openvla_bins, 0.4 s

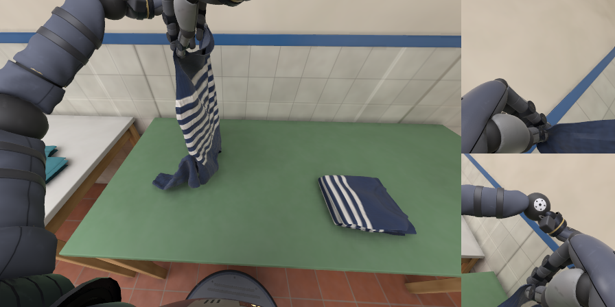R -92 -191 271, -36 31 88, -56 -83 7, 0, tips 15 39 126, 20 54 126, 7 52 127, -13 47 122, -27 49 109. L -86 -376 450, 57 16 80, -54 81 22, 0, tips 14 -45 125, 22 -51 126, 4 -53 127, -12 -47 122, -27 -49 109. Head 7 46. Camera 521, 0 -70 -72

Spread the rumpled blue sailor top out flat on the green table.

98 94 102 143 111 129 0 128 128 128 128 128 128 128 128 128 128 128 128 128 128 128 95 94 101 137 130 116 1 128 128 128 128 128 128 128 128 128 128 128 128 128 128 128 128 128
